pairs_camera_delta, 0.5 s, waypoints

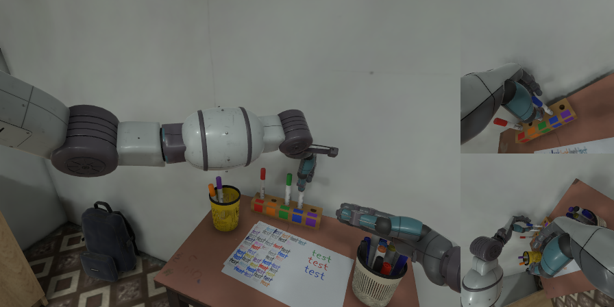R 236 122 517, -84 -23 49, 46 19 87, 40, tips 21 28 153, 34 88 155, 9 88 155. L 229 86 811, 6 86 51, -43 49 -76, 30, tips 21 -33 153, 34 -83 155, 9 -84 154. Base. Camera 595, -2 -89 -45

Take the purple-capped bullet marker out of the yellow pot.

R: position x=+0 y=+0 z=+1 grip=+1 thumb thumb_x=+0 thumb_y=+1 thumb_z=+0 index index_x=+0 index_y=+0 index_z=+0 middle middle_x=+0 middle_y=-1 middle_z=+0 | L: position x=-6 y=-22 z=-11 rotation rx=+0.2 ry=+0.1 rz=-0.1 thumb thumb_x=+0 thumb_y=+0 thumb_z=+0 index index_x=-1 index_y=+0 index_z=+0 middle middle_x=+0 middle_y=+0 middle_z=+0 | base forward=+0 left=+0 turn_left=+0.0
